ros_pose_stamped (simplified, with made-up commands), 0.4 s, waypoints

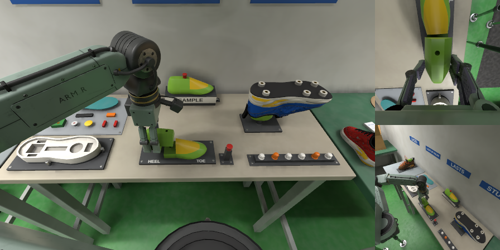R 509 206 74, 0 0 -100, -97 -24 0, 56. Base. Head 17 47. Camera 233 23 469, 65 20 -73, 29 -96 0
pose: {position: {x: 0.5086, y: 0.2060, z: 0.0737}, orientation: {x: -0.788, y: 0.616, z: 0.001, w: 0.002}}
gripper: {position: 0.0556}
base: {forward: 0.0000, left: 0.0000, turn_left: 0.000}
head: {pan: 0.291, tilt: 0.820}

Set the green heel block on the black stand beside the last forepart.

pose: {position: {x: 0.5075, y: 0.2069, z: 0.0530}, orientation: {x: -0.807, y: 0.591, z: 0.001, w: 0.002}}
gripper: {position: 0.0462}
base: {forward: -0.0002, left: 0.0002, turn_left: 0.000}
head: {pan: 0.289, tilt: 0.819}
